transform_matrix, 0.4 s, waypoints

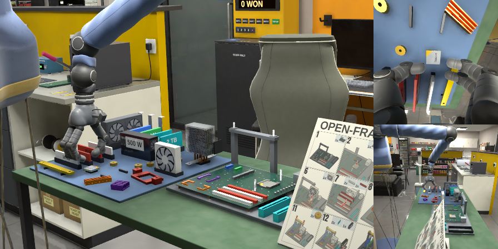R 578 -33 53, -6 2 -100, -94 33 6, 44, tips 0 -34 159, 15 32 160, -15 32 160. Base. Camera -961 -948 577, 91 34 -24, 34 -94 -4
matrix: -0.326 -0.944 -0.056 0.578 -0.945 0.326 0.017 -0.033 0.002 0.058 -0.998 0.053; gripper: 0.044; thumb: 0.000 -0.034 0.159; index: 0.015 0.032 0.160; middle: -0.015 0.032 0.160
base: 0.000 0.000 0.000

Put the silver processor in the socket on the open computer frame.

matrix: -0.310 -0.949 -0.055 0.577 -0.951 0.309 0.016 -0.043 0.002 0.057 -0.998 0.041
